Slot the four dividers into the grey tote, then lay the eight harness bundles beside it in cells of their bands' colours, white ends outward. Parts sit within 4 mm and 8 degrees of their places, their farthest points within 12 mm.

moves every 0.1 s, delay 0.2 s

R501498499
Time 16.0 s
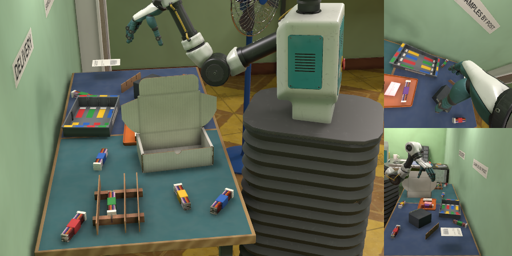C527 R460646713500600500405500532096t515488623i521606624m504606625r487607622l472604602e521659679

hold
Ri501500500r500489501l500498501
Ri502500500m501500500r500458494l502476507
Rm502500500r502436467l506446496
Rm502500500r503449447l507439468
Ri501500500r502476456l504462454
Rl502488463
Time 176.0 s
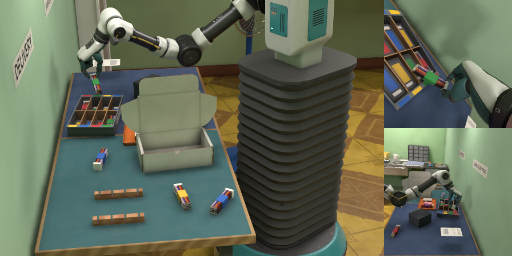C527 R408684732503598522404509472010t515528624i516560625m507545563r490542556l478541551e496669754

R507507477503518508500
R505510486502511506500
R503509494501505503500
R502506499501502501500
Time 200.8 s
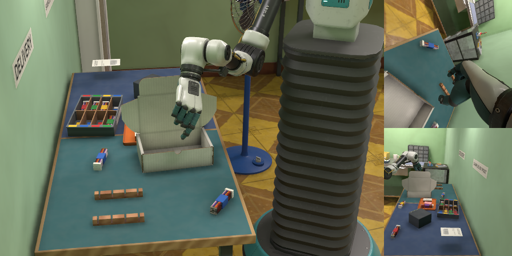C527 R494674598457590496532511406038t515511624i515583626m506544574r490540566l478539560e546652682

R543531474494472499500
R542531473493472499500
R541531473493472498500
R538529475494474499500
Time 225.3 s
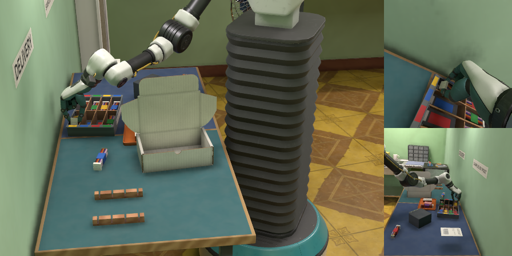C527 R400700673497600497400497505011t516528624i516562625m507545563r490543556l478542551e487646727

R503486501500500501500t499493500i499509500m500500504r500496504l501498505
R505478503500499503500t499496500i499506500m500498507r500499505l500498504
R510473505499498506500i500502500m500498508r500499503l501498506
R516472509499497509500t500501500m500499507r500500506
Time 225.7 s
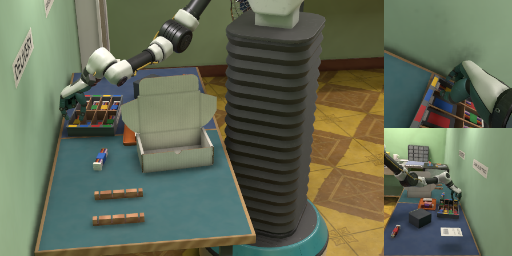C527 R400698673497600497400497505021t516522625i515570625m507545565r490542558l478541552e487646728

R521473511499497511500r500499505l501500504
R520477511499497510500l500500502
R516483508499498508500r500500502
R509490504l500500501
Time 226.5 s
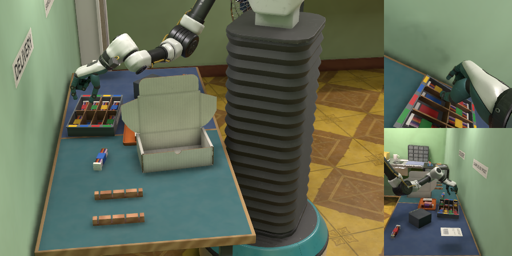C527 R409683678479598495402478500022t515521625i515572625m507543574r490540566l478539560e493656743

B500502497
B500506490
B500512478
B500518466
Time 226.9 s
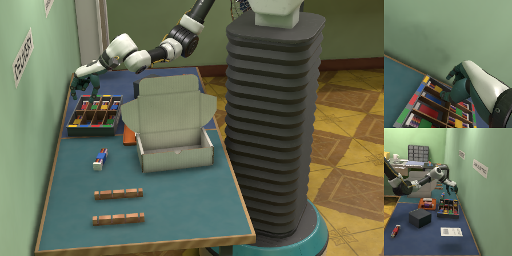C527 R408684678479598495402479499022t515521625i515572625m507543574r490540566l479539560e493656744

B500523456
B500528447
B500533438
B500538430
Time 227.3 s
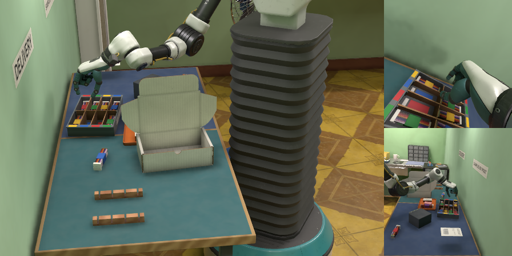C527 R410683691478598497403479508022t515521625i515572625m507543574r490540566l479539560e500656749

B501540426
B501542422
B501542421
B501542420
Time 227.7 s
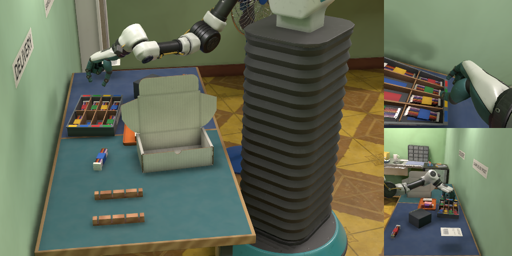C527 R415683715478598500405479524022t515521625i515572625m507543574r490540566l479539560e516656757

B501541422
B501539426
B501537431
B501533439
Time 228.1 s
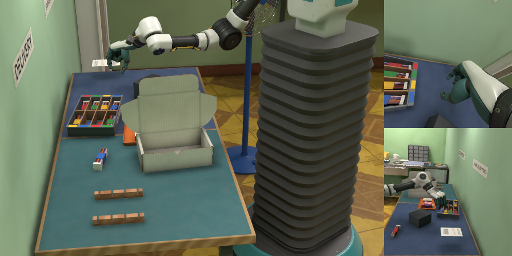C527 R429683746479598505414479546022t515521625i515572625m507543574r490540566l479539560e536656763

B500528448
B500523456
B500517467
B499511478
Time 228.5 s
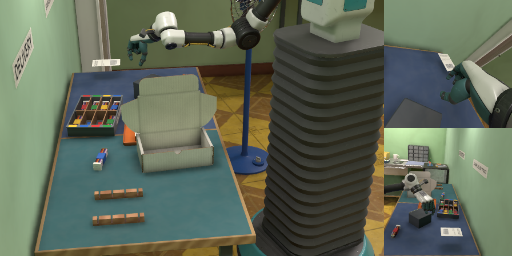C527 R447683769480598510426478563022t515521625i515572625m507543574r490540566l479539560e553656764

B499505490
hold
hold
hold
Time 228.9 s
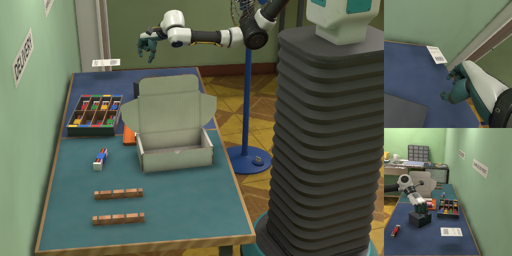C527 R454683777481598511430479569022t515521625i515572625m507543574r490540566l479539560e560656764

hold
hold
hold
hold
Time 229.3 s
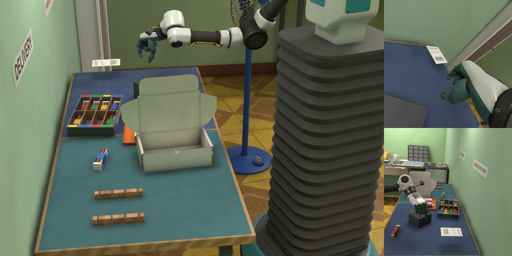C527 R454684777481598511430479568022t515521625i515572625m507543574r490540566l479539560e560656763

hold
R509502500500496499500t500491500i500509500
R519506500500490498500t500489500i500510500
R533512501500482496500t500491500i500509500
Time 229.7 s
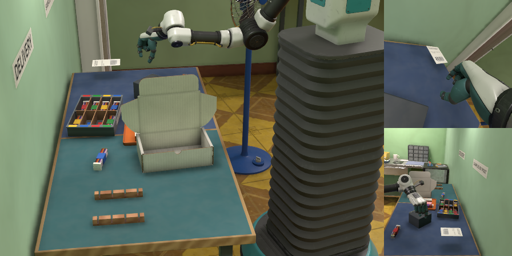C527 R454683777481598511430479568022t515521625i515572625m507543574r490540566l479539560e560656763

R543515500499476494500
R549518499499473493500
R550518498499472493500
R551519497499471492500
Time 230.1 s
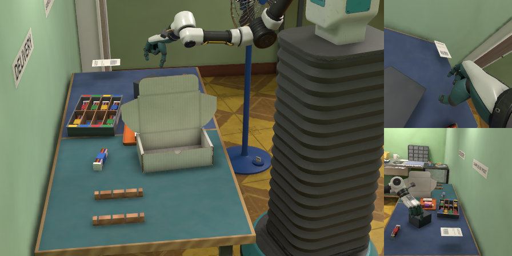C527 R465688777484598507416483552037t515511625i515583625m507543574r490540566l479539560e573658776

R548517495499473492500
R539513495499478494500
R527509496498485496500
R514505497499492497500
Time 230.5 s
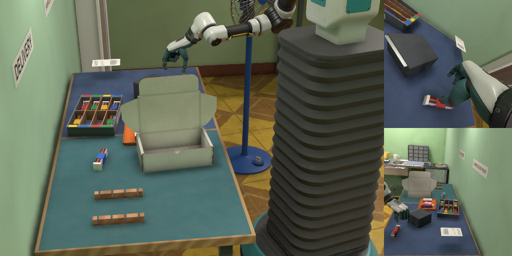C527 R483695776491600503403491521037t515511625i515583625m507543574r490540566l479539560e589649798

hold
hold
hold
hold
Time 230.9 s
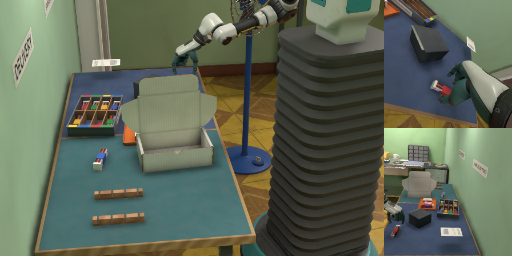C527 R493699775496600500400496502037t515511625i515583625m507543574r490540566l479539560e593643805

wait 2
R499499500
hold
R499499499
hold
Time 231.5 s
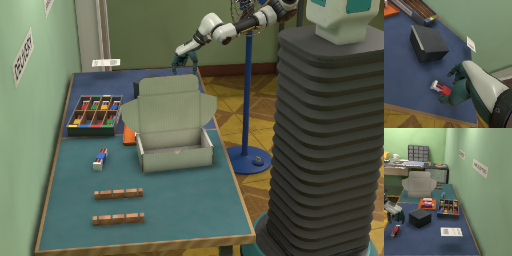C527 R493699775496600500400496502037t515511625i515583625m507543574r490540566l479539560e593643805

hold
hold
R500502492t500506500i500495500
R500506485
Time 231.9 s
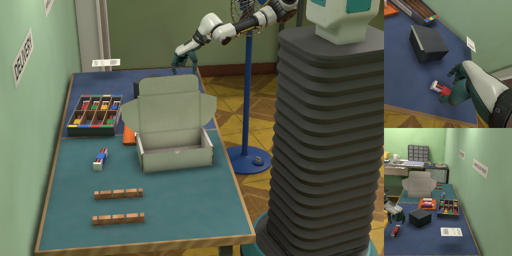C527 R492699775496600500400496502037t515511625i515583625m507543574r490540566l479539560e593643805

R500510484i500495500
R500512489500499500500t500504500i500495500
R499514495t500503500i500495500
R500514498t500504500i500495500
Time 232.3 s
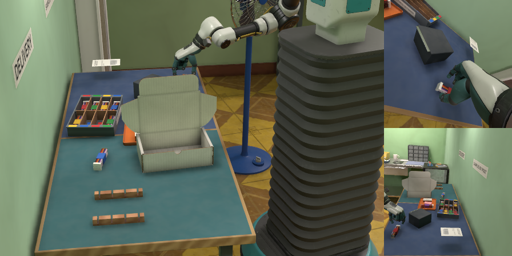C527 R493701771497600500400497503030t515516625i515578625m507543574r490540566l479539560e594649799

R500511499t500504500i500495500
R500507498t500505500i500495500
R500503499t500505500i500495500
Rt500505500i500495500
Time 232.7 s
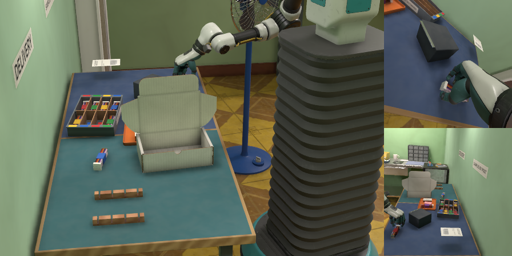C527 R492707770497600500400497502023t515520625i515572625m507543574r490540566l479539560e595653794

R500499499t500505500i500495500
Rt500505500i500495500
Rt499505500i500495500
Rt499505500i500495500
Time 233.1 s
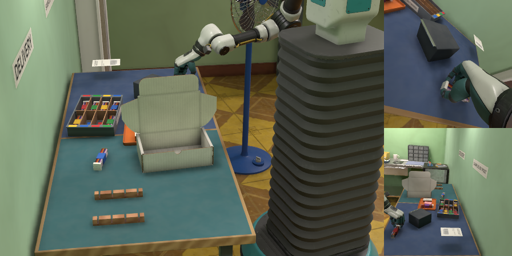C527 R492708770496600500400496502013t515527625i515566626m507543574r490540566l479539560e595654793

Rt500505499i500495499
Rt501513496i502487496m500500498r500500497l500500498
Rt502520492i503480492m500500497l501500497
Rt503522492i504479492m500500497r500500497
Rt502523492i504478492m500500497r500500497l501501497
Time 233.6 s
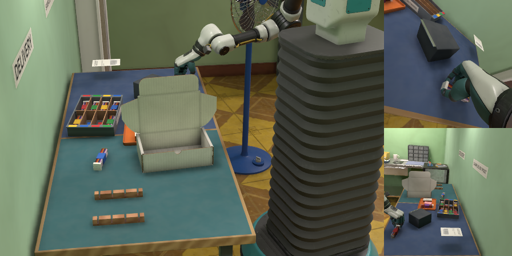C527 R492708770496600500400496502009t515529625i515563626m507543573r490540565l478539559e595654793

Ri504479492m500500497r500500497
Rm500500497r500500497l500500498
Rt503523493m500500497r500500497l500500498
hold
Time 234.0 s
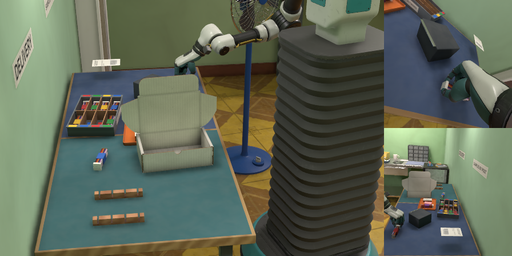C527 R492708770496600500400496502008t515530624i517562626m507544569r490540561l479540555e595654793

R500496499m500500497r500501497l500501498
R500490500
R497482504500501502500m500500497l500501498
R492474511500503505500m500501498r499501499
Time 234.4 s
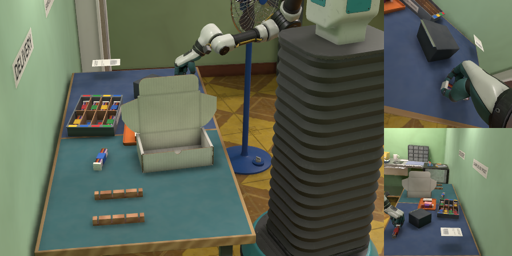C527 R492708770496600500400496502008t515530624i517562626m507544566r490541558l479540553e595654793

R485469520500504508500
R479467528500505511500
R475467532500505513500t504522492r500501499l500501499
R473467533499506514500
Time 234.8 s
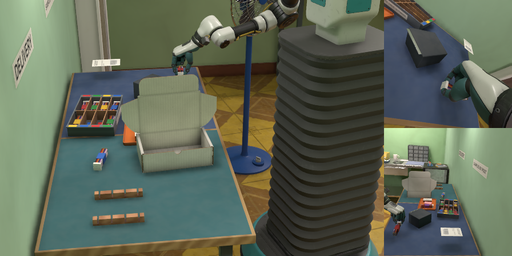C527 R488698776489599500401489506009t515530624i517562626m507545563r490542557l478541551e593647801

R474468530499505513500
R475470529500504513500
R479474524500503511500
R485481517500503508500
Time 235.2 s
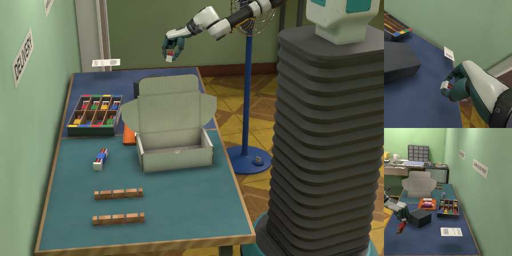C527 R477685789471596501405471513009t516530624i517562626m507545563r490543556l478542551e588630814

R492488509500502505500
R497494503
hold
hold
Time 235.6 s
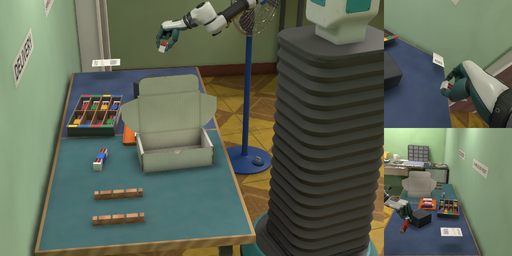C527 R471679795462592502409462515009t516530624i517562626m507545563r490543556l478542551e584620819

hold
B503504502
B509511506
B515520511
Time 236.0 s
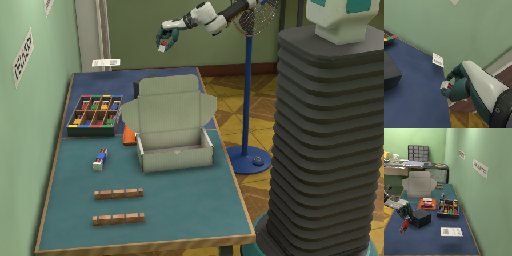C527 R471678795461592502409461516009t516530624i517562626m507545563r490543556l478542551e584620819

R498498495 B521529515
B526537519
B530543522
B534547525
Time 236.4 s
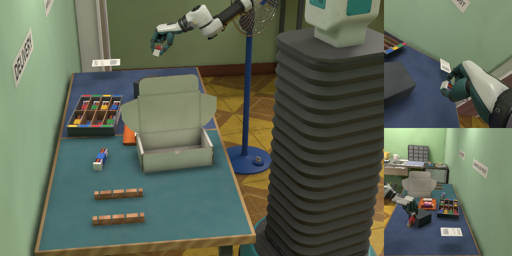C527 R465678779461592500409461512009t516530624i517562626m507545563r490543556l478542551e578620809

Rt504522493r500501500 B536551527
B538554529
B539556530
B540556529
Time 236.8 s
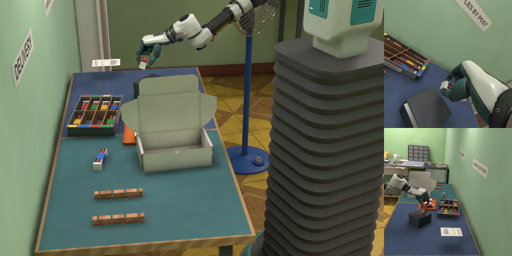C527 R455678747461592498408461506009t517530624i517562626m507545563r490543556l478542551e565620782

B539555529
B538553528
B535549526
B531544523
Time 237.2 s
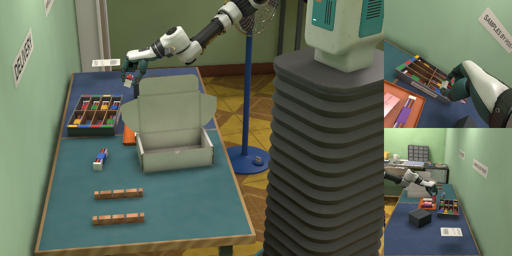C527 R444678698462592494408461497009t518530625i517562626m507545563r490543556l478542551e551620748

B527538520
B522530516
B516522512
Rt500522493 B511515508
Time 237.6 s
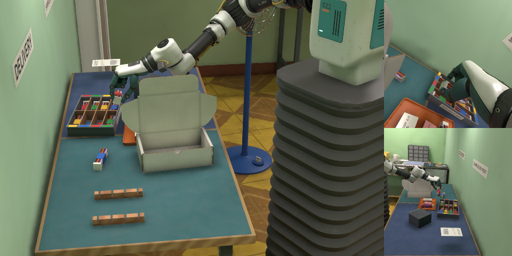C527 R439678665462592492408461491009t518530625i517562626m507545563r490543556l478542551e543620720

hold
hold
hold
hold
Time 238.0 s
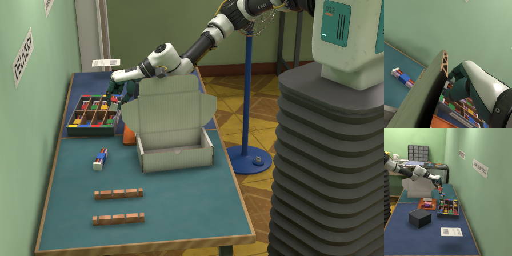C527 R438679655462592491408462489009t517530625i517562626m507545563r490543556l478542551e540620710

hold
hold
hold
hold
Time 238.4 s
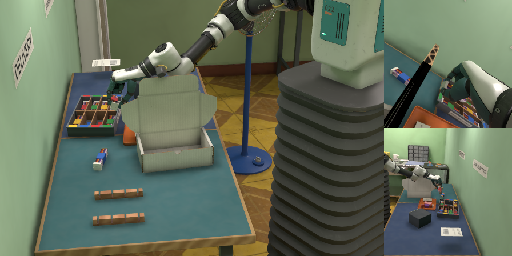C527 R438678656462592491408461490009t517530625i517562626m507545563r490543556l478542551e540620710

hold
R496499503499501498500
R492500506498502496500
R485502512497503493500
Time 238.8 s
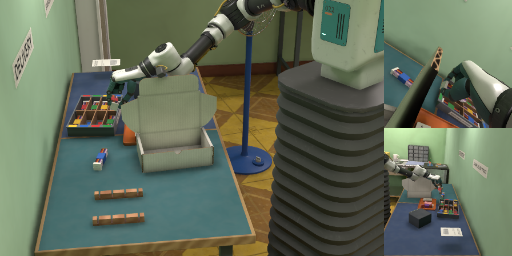C527 R438678656462592491408461489009t517530625i517562626m507545563r490543556l478542551e540620710

R481503516496505490500
R477503519495506489500
R476504521495506488500
R475505522494506487500
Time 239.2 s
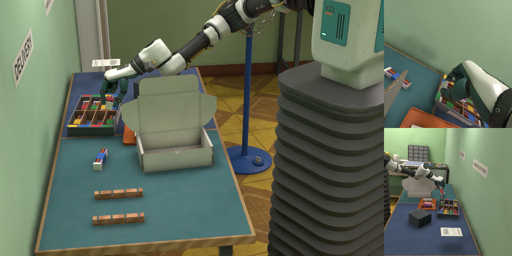C527 R433680661470595488405470495009t517530625i517562626m507545563r490543556l478542551e538622708

R476505520494505487500
R479509516494504488500
R484513510494503490500
R491514504496502493500
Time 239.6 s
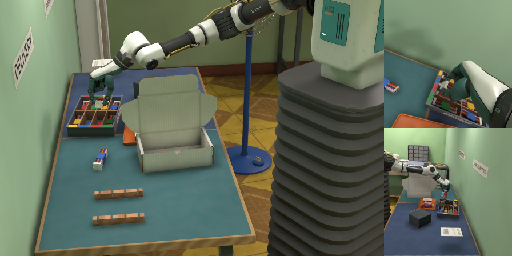C527 R422683670488597481401489505009t517530625i517562626m507545563r490543556l478542551e532627700

R497512500498501497500
R501506500500500499500
R502501500
hold
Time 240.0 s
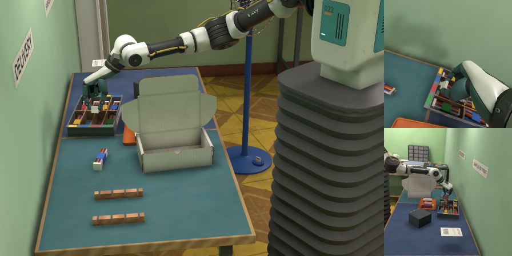C527 R419689672496597475400498508009t517530625i517562626m507545563r490543556l478542551e526632690

hold
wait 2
R502497499
R503497499
hold
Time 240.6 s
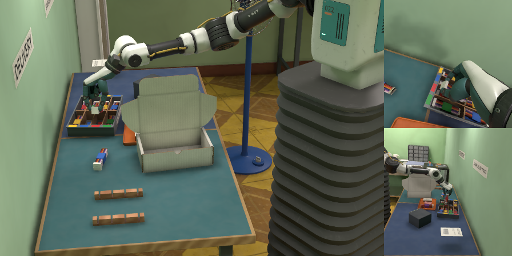C527 R419689672496597475400498508009t517530625i517562626m507545563r490543556l478542551e526632690

hold
hold
R501504499500498501500
R501510500500497501500
R501516500500497501500
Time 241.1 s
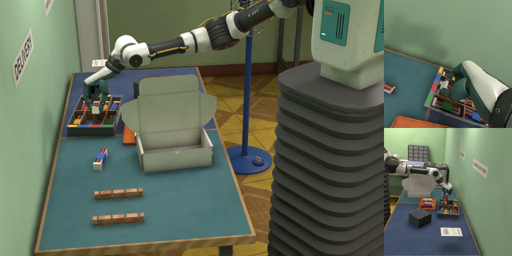C527 R419689672496597476400498508009t517530625i517562626m507545563r490543556l478542551e526632690

R501518500
R501518499
R501513500
R502509501
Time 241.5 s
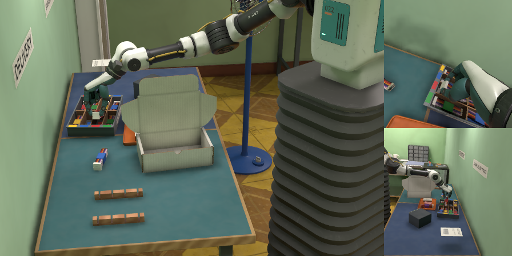C527 R419695672496597475400497504009t517530625i517562626m507545563r490543556l478542551e526635687

R502505501
R502501501
R501499501
hold
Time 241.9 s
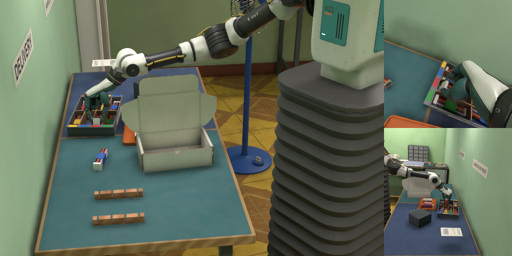C527 R419700673496597475400497504009t517530625i517562626m507545563r490543556l478542551e525637684

hold
hold
Rt501511497i501489497
R502499499t500499500i500499500
Rt500498500i500502500
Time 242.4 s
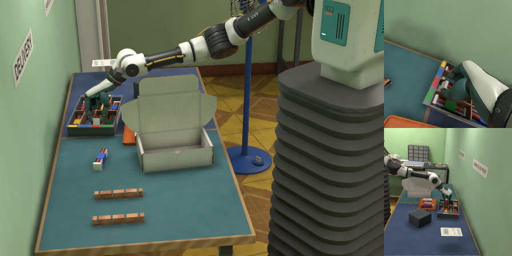C527 R419700673496597475400497504009t517530625i517562626m507545563r490543556l478542551e525637683

R502498499t500496500i500504500
R501493499t499490500i500510500m500499503r500499502l500499501
R501484498t498478499i499521499m500500506r500498505l501497503
R501468493502500500500t498483499i499516499m500498507r500499504l500499504
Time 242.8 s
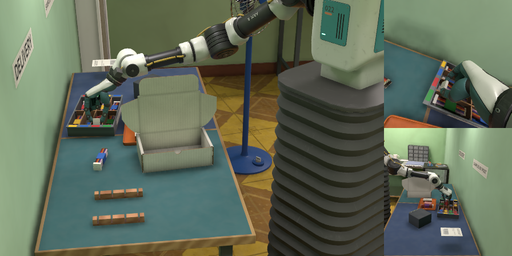C527 R419700673496597475400497504013t517527625i517566626m507545563r490543556l478542551e525637684

R503456488504501499500t499491499i499509499m499500506r500497504l501498504
R503446481506501499500t499499500i499501500m499500505r500498504l501499506
R503444477507501499500l501499504
R503441474507501499500m500500502
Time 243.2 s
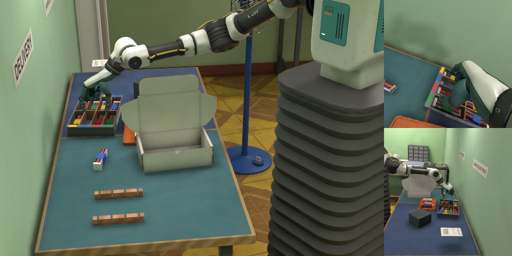C527 R419688670496598479400497505039t515509624i516583625m506543571r490540561l478539555e526634689

R503442474508501499500r500500502l500500501
R503442475508501499500m500500501l500500501
R503442476508501499500
R503443476508502499500r500501501
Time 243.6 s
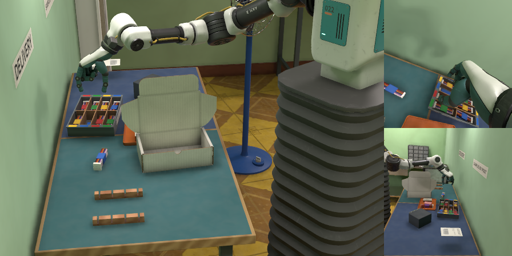C527 R420668662497599488400498506038t515510624i515583625m506543574r490540564l479539558e524628691

R504444475509502498500
R506449468509502497500
R508457462508501495500
R511472452508500494500
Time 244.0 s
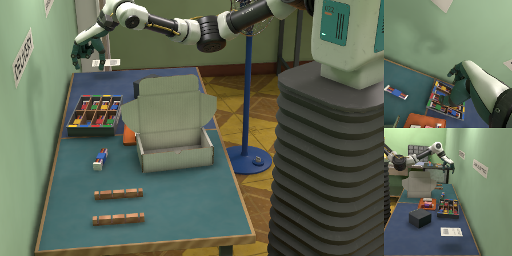C527 R421643652499600501400498509038t515510624i515583625m506544574r490540566l479539559e516629679

R512485445509500494500
R511503441510500497500
R508516442511500500500
R506531451510499502500
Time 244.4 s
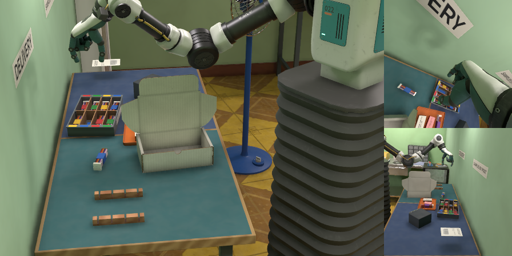C527 R425633633506599512401504510038t515510624i515583625m506544574r490540566l479539559e508631649

R504540463509499504500
R503551477506500504500
R502556488503500503500
R502559495501500502500
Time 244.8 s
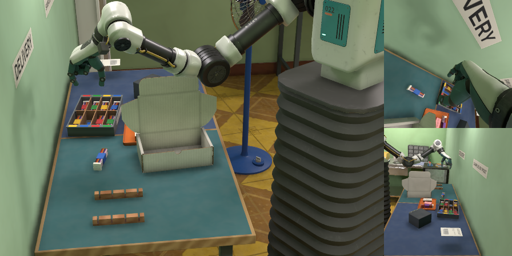C527 R426647615502597525400500509038t515510624i515583625m506544574r490540566l479539559e513637627

R503559497
R503559497
R504559497499500501500
R503556498
